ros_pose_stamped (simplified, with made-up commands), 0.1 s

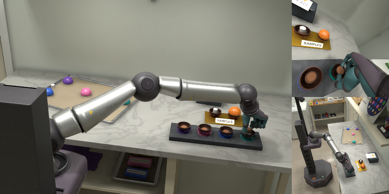R 431 -670 46, 0 0 -100, 80 -60 0, 14, tips 17 26 106, 17 66 108, 6 43 68, -10 41 61, -22 40 55. Base. Camera -783 -416 763, 89 12 -45, 15 -99 4
pose: {position: {x: 0.4308, y: -0.6699, z: 0.0461}, orientation: {x: -0.894, y: -0.448, z: 0.000, w: 0.000}}
gripper: {position: 0.0140}
thumb: {thumb_x: 0.0169, thumb_y: 0.0258, thumb_z: 0.1062}
index: {index_x: 0.0173, index_y: 0.0660, index_z: 0.1080}
middle: {middle_x: 0.0065, middle_y: 0.0435, middle_z: 0.0684}
ring: {ring_x: -0.0097, ring_y: 0.0410, ring_z: 0.0612}
little: {little_x: -0.0216, little_y: 0.0402, little_z: 0.0553}
base: {forward: 0.0000, left: 0.0000, turn_left: 0.000}

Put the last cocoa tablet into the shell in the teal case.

pose: {position: {x: 0.4306, y: -0.6703, z: 0.0440}, orientation: {x: -0.894, y: -0.448, z: 0.000, w: 0.001}}
gripper: {position: 0.0121}
thumb: {thumb_x: 0.0168, thumb_y: 0.0272, thumb_z: 0.1051}
index: {index_x: 0.0174, index_y: 0.0633, index_z: 0.1072}
middle: {middle_x: 0.0065, middle_y: 0.0435, middle_z: 0.0683}
ring: {ring_x: -0.0097, ring_y: 0.0411, ring_z: 0.0617}
little: {little_x: -0.0213, little_y: 0.0400, little_z: 0.0555}
